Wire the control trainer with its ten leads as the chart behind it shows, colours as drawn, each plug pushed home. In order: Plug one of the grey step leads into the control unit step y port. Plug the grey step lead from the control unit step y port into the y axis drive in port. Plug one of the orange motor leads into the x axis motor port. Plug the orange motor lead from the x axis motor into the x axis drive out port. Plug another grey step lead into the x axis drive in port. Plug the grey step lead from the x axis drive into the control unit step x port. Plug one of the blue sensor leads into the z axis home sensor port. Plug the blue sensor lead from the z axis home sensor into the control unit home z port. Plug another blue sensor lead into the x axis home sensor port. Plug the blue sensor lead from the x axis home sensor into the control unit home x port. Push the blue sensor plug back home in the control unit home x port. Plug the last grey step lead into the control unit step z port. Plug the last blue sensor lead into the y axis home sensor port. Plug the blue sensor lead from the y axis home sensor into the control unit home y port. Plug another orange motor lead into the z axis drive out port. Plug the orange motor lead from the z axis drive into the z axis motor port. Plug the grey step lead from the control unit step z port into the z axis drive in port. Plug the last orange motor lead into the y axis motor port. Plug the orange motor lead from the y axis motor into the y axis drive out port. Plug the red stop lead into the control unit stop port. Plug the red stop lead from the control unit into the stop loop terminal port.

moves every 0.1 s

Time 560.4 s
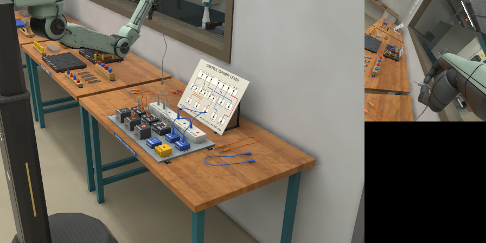C526 R458645877500594533492467594000t523542629i525566631m508554576r487552567e424658780

hold
hold
hold
hold
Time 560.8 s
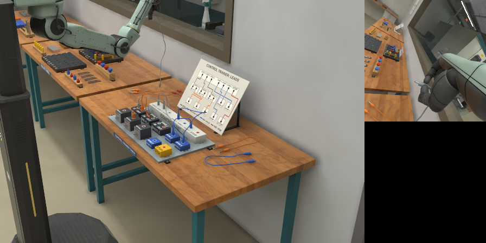C526 R458645877500594533492467594000t523542629i525566631m508554576r487552567e424658780

hold
hold
hold
hold
